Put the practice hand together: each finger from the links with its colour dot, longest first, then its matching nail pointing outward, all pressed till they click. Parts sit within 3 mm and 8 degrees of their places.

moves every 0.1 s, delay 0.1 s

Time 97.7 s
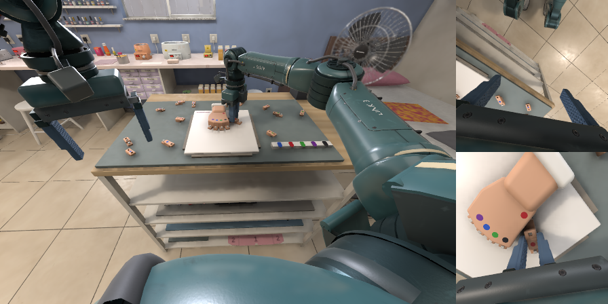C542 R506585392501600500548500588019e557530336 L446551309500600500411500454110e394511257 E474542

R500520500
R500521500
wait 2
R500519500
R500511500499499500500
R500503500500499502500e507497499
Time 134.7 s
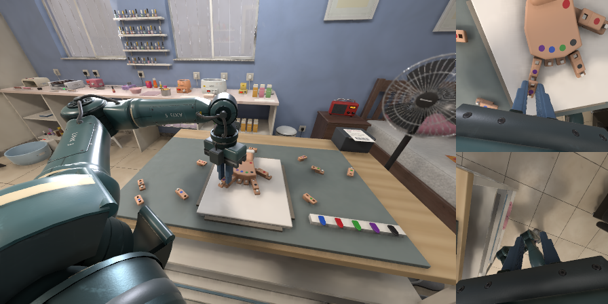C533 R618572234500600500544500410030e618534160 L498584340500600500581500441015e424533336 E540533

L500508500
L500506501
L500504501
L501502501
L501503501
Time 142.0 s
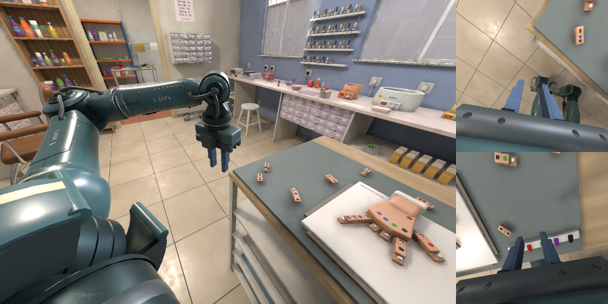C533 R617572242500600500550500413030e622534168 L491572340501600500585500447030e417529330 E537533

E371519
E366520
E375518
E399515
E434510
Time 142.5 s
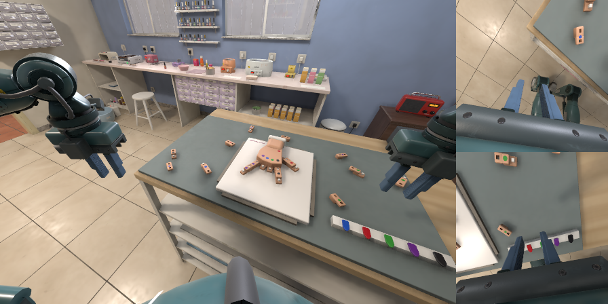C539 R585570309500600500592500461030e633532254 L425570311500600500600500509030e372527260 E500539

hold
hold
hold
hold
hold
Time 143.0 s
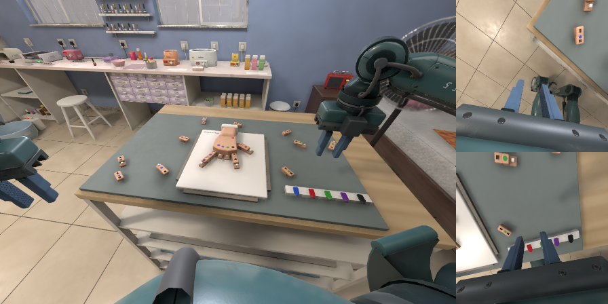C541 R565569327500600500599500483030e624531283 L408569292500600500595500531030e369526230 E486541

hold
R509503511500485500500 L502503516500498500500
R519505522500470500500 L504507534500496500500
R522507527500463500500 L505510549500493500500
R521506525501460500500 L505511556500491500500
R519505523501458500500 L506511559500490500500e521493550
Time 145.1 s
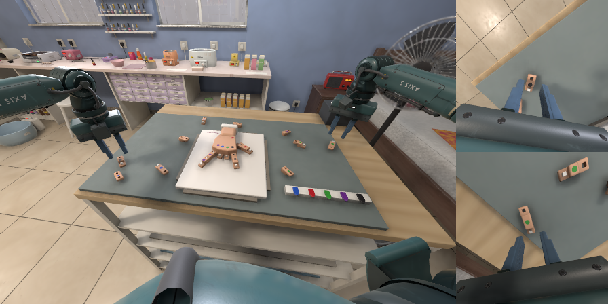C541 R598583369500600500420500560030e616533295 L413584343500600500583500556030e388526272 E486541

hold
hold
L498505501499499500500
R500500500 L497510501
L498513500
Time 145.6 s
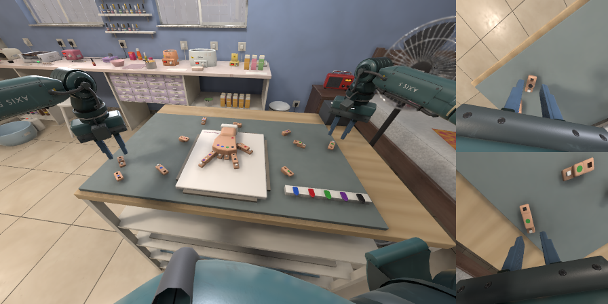C541 R598584369500600500419500559030e616534296 L412585343500600500582500557030e389526272 E486541

L499513500
L500509500
L500504500
hold
hold
L500500500500500500470
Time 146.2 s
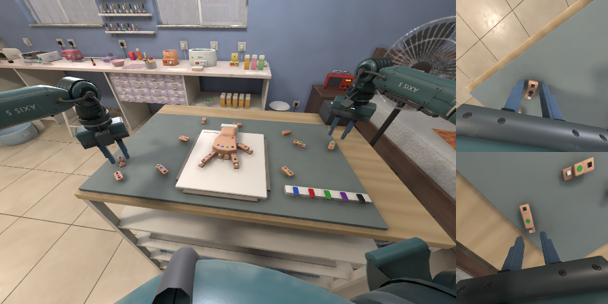C541 R598584369500600500419500559030e616534296 L412590343500600500582500557030e388529273 E486541

hold
hold
hold
hold
hold
L500495500
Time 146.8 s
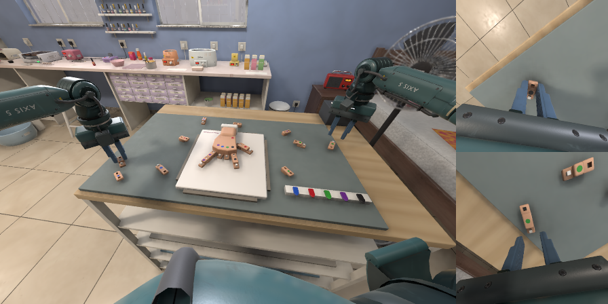C541 R598584369500600500419500559030e616534296 L412590343500600500582500557016e388529273 E486541

L500485500
L504476499500501500500
L512471498500502500500
L528474497500504500500
L545483495500506500500
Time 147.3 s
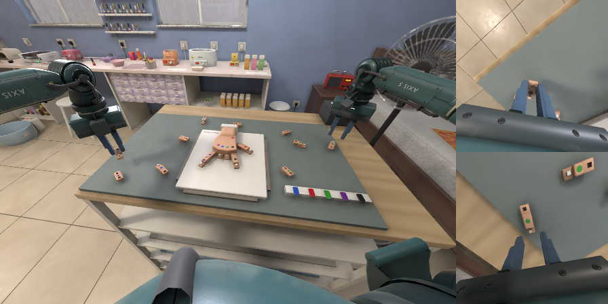C541 R598584369500600500419500559030e616534296 L416579343500600500583500555016e389525272 E486541

L557492494500507500500
L561497493500508500500e522491517
L562500493500508500500
L562501493500508500500
L562501492499509499500
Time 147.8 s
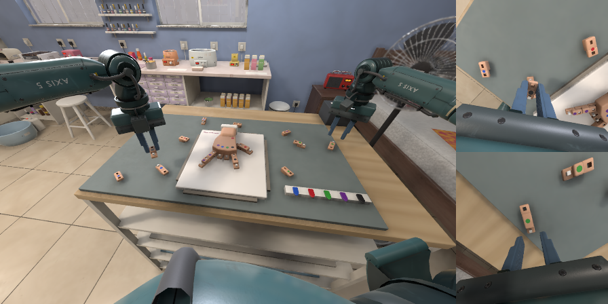C541 R598584369500600500419500559030e616534296 L447576340499600500590501543016e399520280 E486541

L562500492500509499500
L563500493500509500500
L563500493500509500500
L561500493500508499500
L560500493500508499500
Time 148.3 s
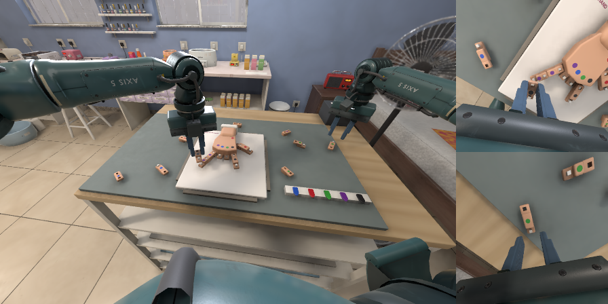C541 R598584369500600500419500559030e616534296 L482576336500600499596501527016e419519291 E486541

L555501494500507500500
L545501495500505500500
L531504497501503499500
L519510498501502499500
L509511499
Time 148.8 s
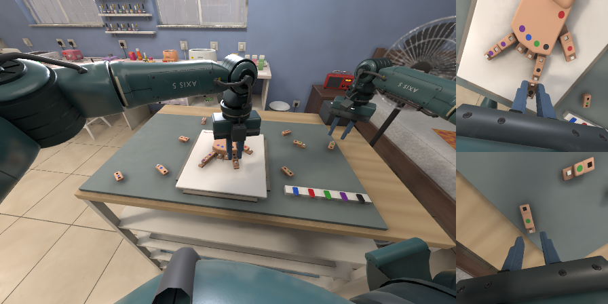C541 R598584369500600500419500559030e616534296 L506577333500600500598500517016e441520295 E486541

hold
hold
hold
hold
L500506500
L499512499
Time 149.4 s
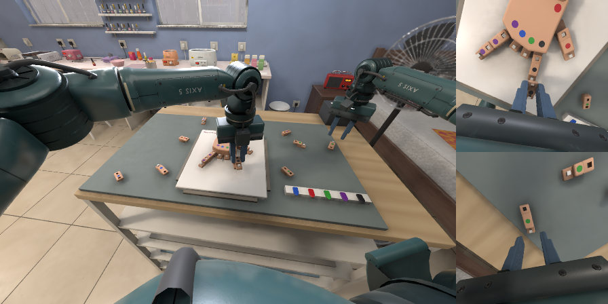C541 R598584369500600500419500559030e616534296 L507580333500600500599500517016e442522295 E486541

L499512499
L500509500
L500506500
L500504501
L500502501
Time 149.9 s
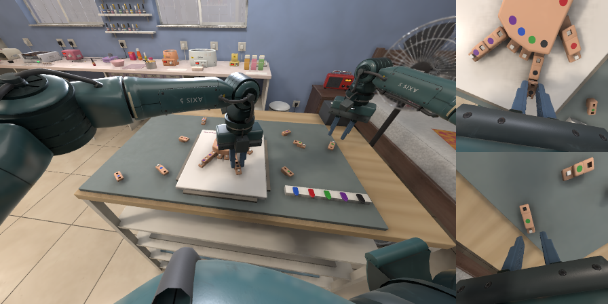C541 R598584369500600500419500559030e616534296 L507585333500600500599500517016e442524296 E486541

L500502501
L500503501
L500503500
L500502500
hold
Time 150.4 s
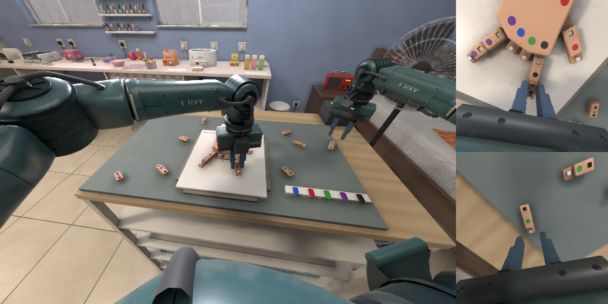C541 R598584369500600500419500559030e616534296 L507586333500600500599500517016e442525296 E486541

hold
R498509498 L500509500499500500500
R497517496 L500515500498500500500
R499519497 L500518500
R500517500 L500519500
R500511501 L500520500
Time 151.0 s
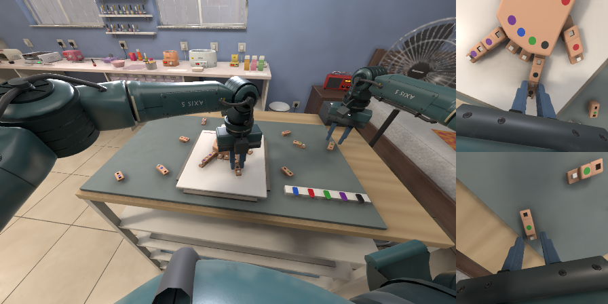C541 R598589368500600500419500559030e617535295 L507586334500600500599500517016e443526297 E486541

L500520500498501500500
hold
L500518500
L500513501500500500500
R501501502 L500507500
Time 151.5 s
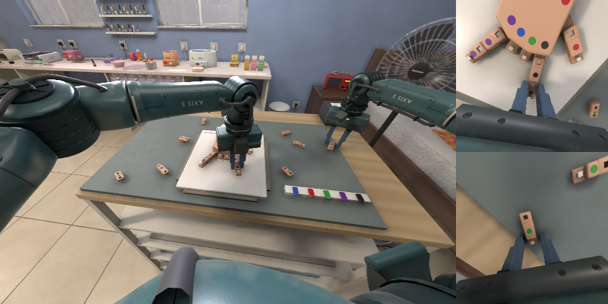C540 R598591368500600500419500559030e617536295 L507586334500600499599500517016e442526297 E486541

L500505501
hold
L500505501500500500500
hold
hold
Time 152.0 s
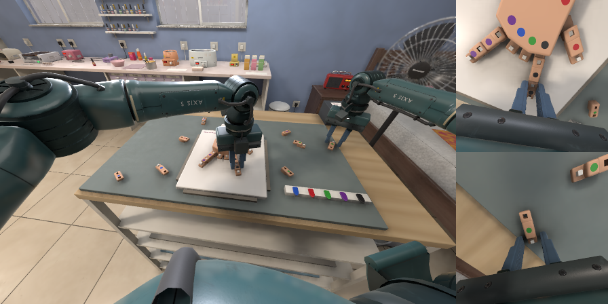C541 R598591368500600500419500559030e617536295 L507586333500600500599500517016e442525296 E486541

hold
R500502501
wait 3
R500501501500500499470 L500505501500500500510
L500505501500500500504
R500501500500500500500
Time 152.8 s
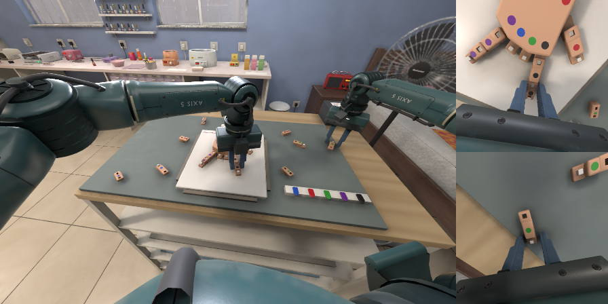C541 R598592368500600500419500559025e617536295 L507587333500600500599500517023e442525296 E486541

hold
hold
hold
R500495500 L500494500
R500485500 L500482500
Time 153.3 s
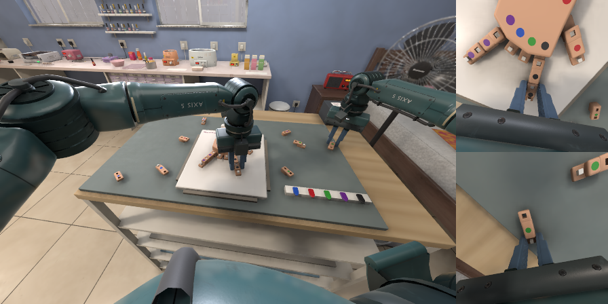C541 R598592368500600500419500559016e617536295 L507587333500600500599500517020e442526296 E486541

R496475499500504500500 L491479500500508500500
R489469497500511500500 L476487501500521500500
R475471492500521500500e499488499 L464495503500533500510
R458478485500530500500 L460499503500541500500
R446487480499536500500 L460500503500545500500e467501494
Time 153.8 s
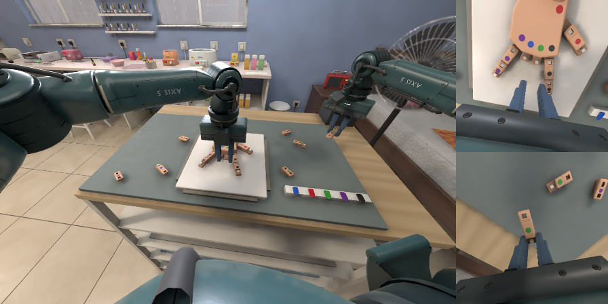C541 R590578365500600501435500576016e617532294 L496580334500600500598500481026e434523295 E486541

R441495480499541501500 L462500503500545501500
R440499480499544501500 L464500503500545501500
R442501480499545501500 L466500503500546500500
R443500480500546501500 L466500503500546500500
R445500481500545501500e482490516 L467500503500545500500
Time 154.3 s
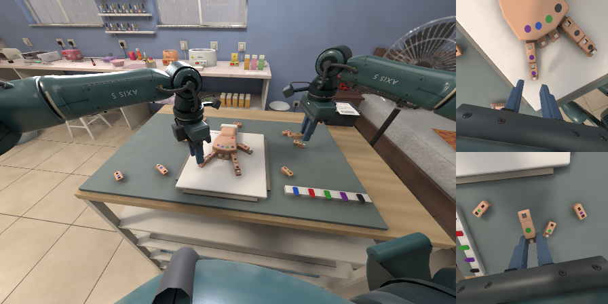C541 R559576354501600500507500600016e612529299 L476580336500600500550500414030e417525291 E486541

R445500481499545501500 L466500502500545500500
R444500481499546501500 L464500503500545500500
R443500480499546500500 L463500503500546501500
R442500480500545500500 L461501503500546501500
R441500479500543501500 L463505503500541500500
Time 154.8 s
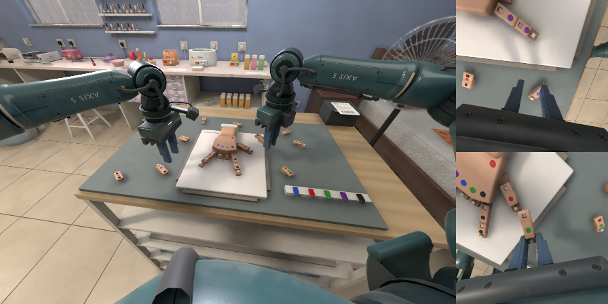C541 R529576343501600500579500561016e599524310 L456580337500600500468500405030e404528285 E486541

R441500479500541501500e457486518 L471513502500533500500
R447502481500535501500 L483514501500522500500
R457506485500527501500 L492508501500510500500
R471510490499519501500
R484514495499513500500 L501500500
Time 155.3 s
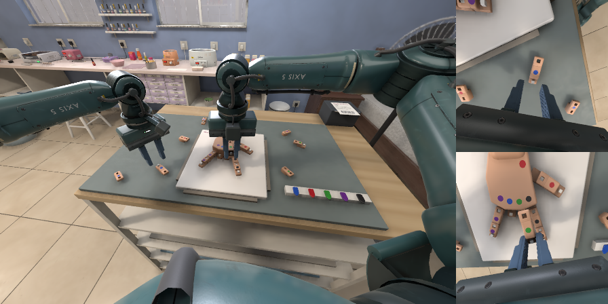C541 R501578332500600500600500502016e577519319 L445585338501600500431500427030e397532281 E486541

R493513498500507500500
hold
hold
hold
hold
hold
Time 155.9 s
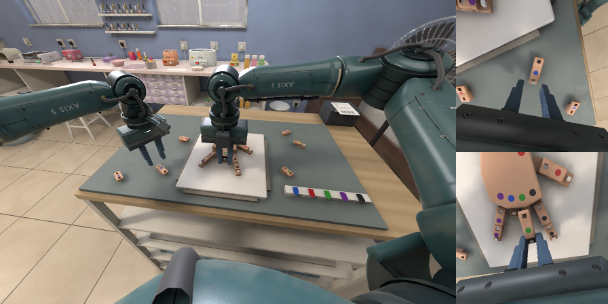C541 R499582331500600500600500494016e573520320 L445585337500600500432500427030e397532281 E486541

R501499500
hold
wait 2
R500505499500501500500
R499509497500502500500
R500510498
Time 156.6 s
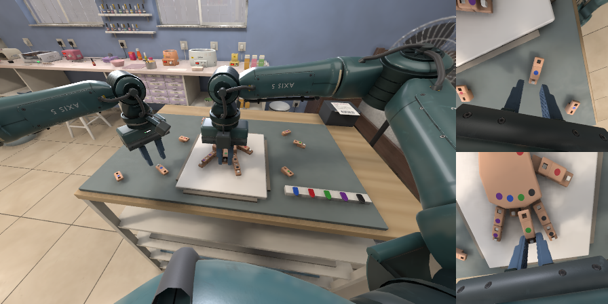C541 R499583331500600500600500493016e573520320 L445585337500600500432500427030e397532281 E486541

R500509499
R500508500
R500507500
R500506501
R500504501
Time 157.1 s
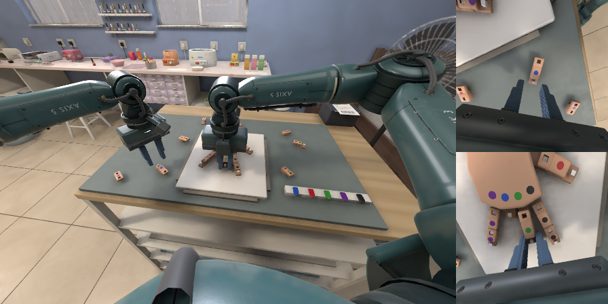C541 R499587331500600500600500492016e573522321 L445585337500600500432500427030e397532281 E486541

R500503501
R500502501
hold
R500501500
hold
hold
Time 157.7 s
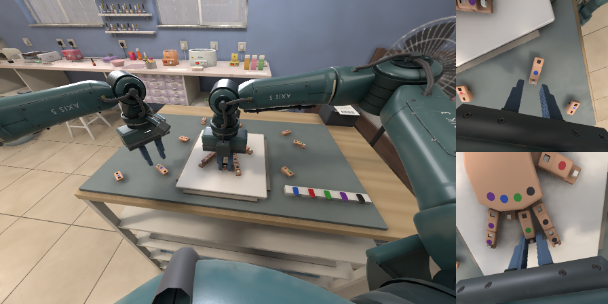C541 R499588331500600500600500492016e573523321 L445585337500600500432500427030e397532281 E486541

hold
R500500500500500500510
hold
R500500498
R499500493
R499495492
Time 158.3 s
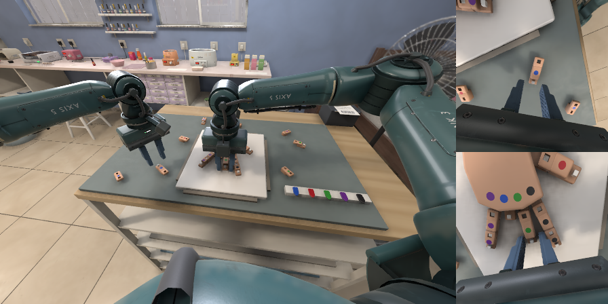C541 R499588331500600500600500492026e573523321 L445585337500600500432500427030e397532281 E486541

R500485495500500500493
R500481501
R500486507500499500500
R501494516500499500481
R503498526
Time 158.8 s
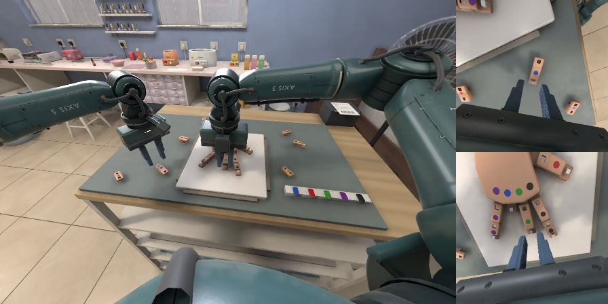C541 R499582330500600500600500492019e573520320 L445585337500600500432500427030e397532281 E486541

R503501528
R502504522
R501506513
R501507505e499500500
R500511501
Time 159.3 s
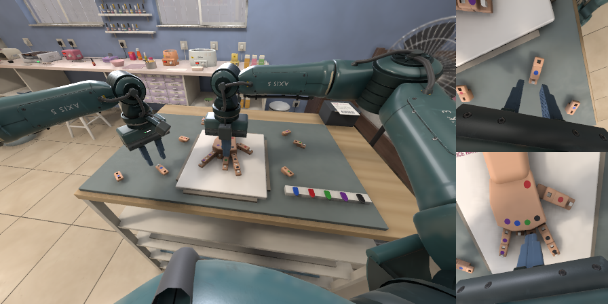C541 R499583341500600500600500493000e572522321 L445585337500600500432500427030e397532281 E486541

R500514500
R500517500
R500519500
R500519500
hold
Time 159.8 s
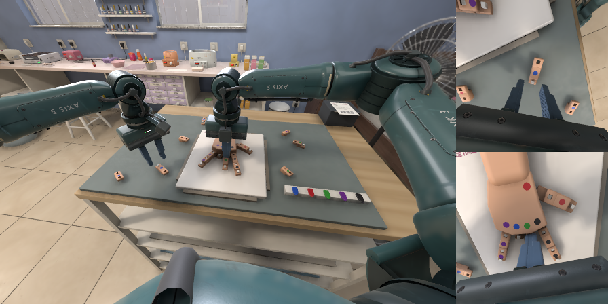C541 R499585343500600501600500493000e572523322 L445585338500600500432500427030e396532281 E486541

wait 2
R499513500 L499504501
R499501500 L499511500500501501500
R499491495499500500530 L499516500
R498483487 L500516500
R499483486 L500511499
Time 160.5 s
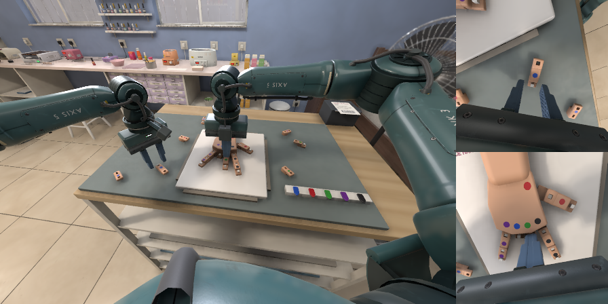C541 R499583341501600499600499493000e572522321 L445588337499600500431500428030e396533280 E486541

R499492493
L500502500
R500500500
hold
hold
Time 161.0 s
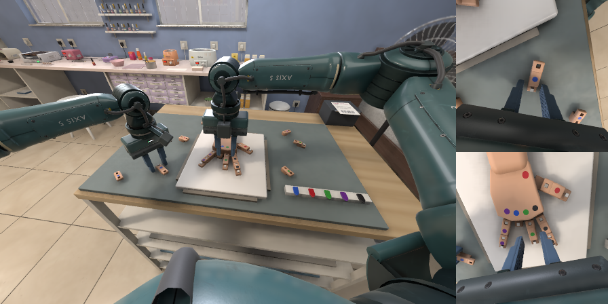C541 R499579338500600500600500493030e572519320 L445592337499600500431500428030e396535281 E486541

hold
L500500500500500500470
hold
hold
hold
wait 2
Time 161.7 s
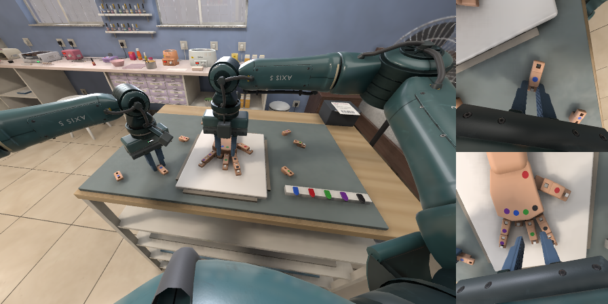C541 R499579338500600500600500493030e573519320 L445592337499600500431500428016e396535281 E486541

R506498504500502500500 L500495500
R518495513500507500500 L500486500e500490499
R531494523500512500500 L505477500500492500500
R542497531500517500500 L513472500500478500500
R548500535500522500500 L522476499500466500500
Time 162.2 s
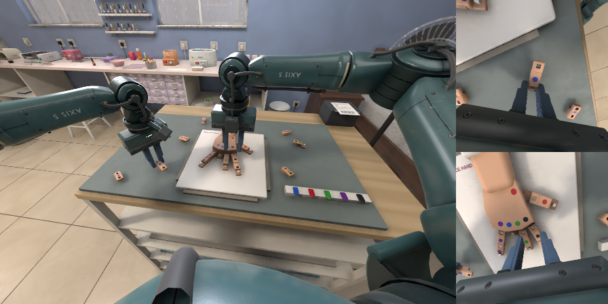C541 R506578343500600500599500483030e578520319 L446586337500600500434500425016e397532281 E486541

R550500537500525500500 L531485499500459500500
R550500537500526500500 L535493498500457500500
R550501537500527500500e516501492 L534498498500456500500
R550501537500527500500 L533500499500455499500
R549499537500526500500 L533501499501455499500e522493510
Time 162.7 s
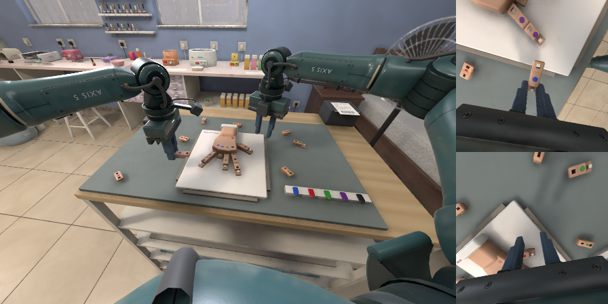C541 R533577363500600500580500441030e590522314 L462579336499600500502500400016e407526286 E486541

R549502536500524499500 L534500499501455499500e523491509
R547506534501522499500 L534500498500455499500
R537512527501517500500 L534501498500457499500
R523520518500512500500 L535501499500460500500
R510519509500507499500 L530504499500467500500
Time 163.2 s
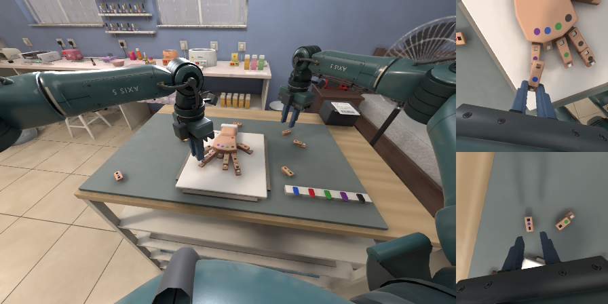C541 R557580382499600500548500412030e592525314 L480579336500600500575500434016e420523292 E486541

R503510503 L520510499500476500500
L510511499500485499500
hold
hold
hold
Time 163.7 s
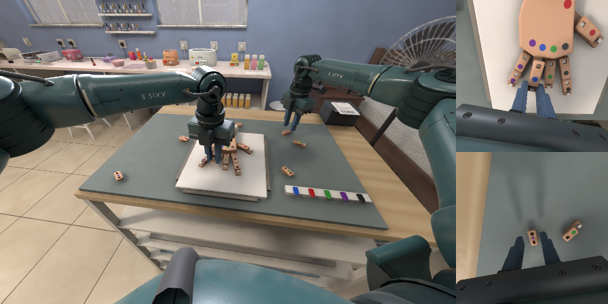C541 R560585384500600500543500410030e591527315 L490582335500600500595500468016e427524294 E486541

L500501500
L500503499
L500506499
L500507500
L500508500
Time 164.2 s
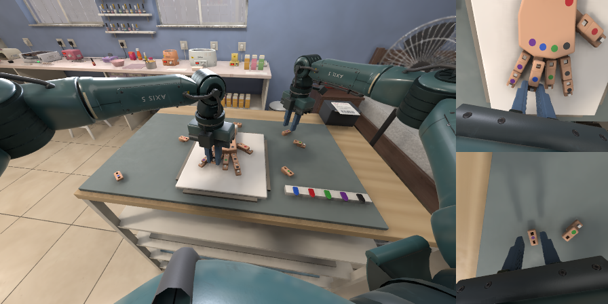C541 R560585384500600500543500410030e591527315 L490584335500600500595500468016e427524294 E486541

L500508500
L500506500
L500504500
L500502501
L500502501
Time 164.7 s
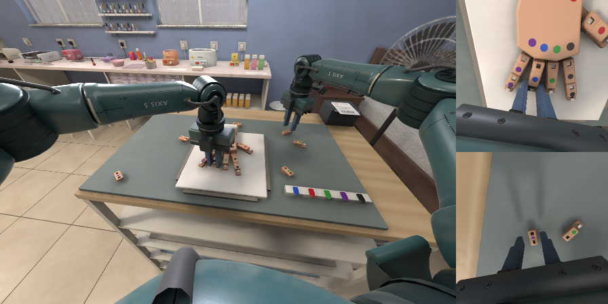C541 R560585384500600500543500410030e591527315 L490587335500600500595500468016e427526294 E486541

hold
L500501500
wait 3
L500500500500500500510
hold
L499500498
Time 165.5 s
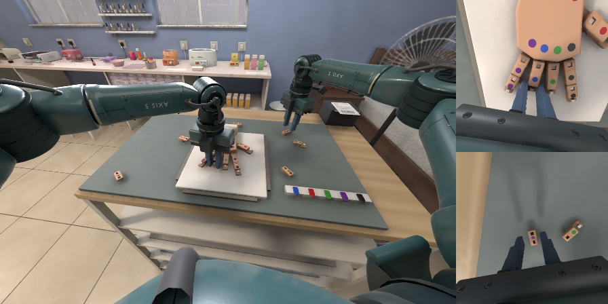C541 R560585384500600500543500410030e591527315 L490588335500600500595500468016e427527295 E486541

L497500493
L497495492
L499486496500500500493
L501483502
L502488507
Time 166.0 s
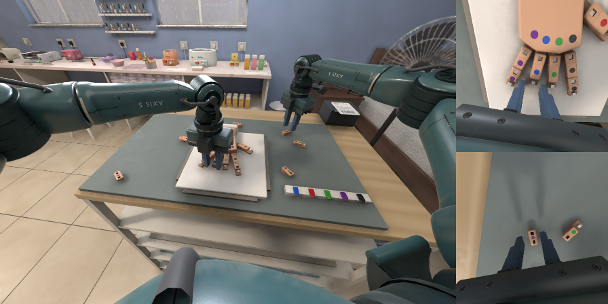C541 R560585384500600500543500410030e591527315 L489585333500600500595500468025e425525294 E486541

L505495514500499501481
L508498523
L509501524500500500500
L507503519
L504506511
